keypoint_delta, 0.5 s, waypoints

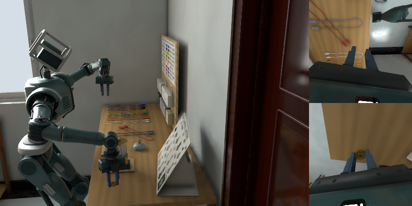R -194 736 1219, 0 100 0, 89 0 46, 26. L -335 524 1988, 0 100 0, -99 0 14, 27. Base. Camera 805, 0 29 96, 100 1 0

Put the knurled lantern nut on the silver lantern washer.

R499401677520500485477500514 L500500500 B500500500
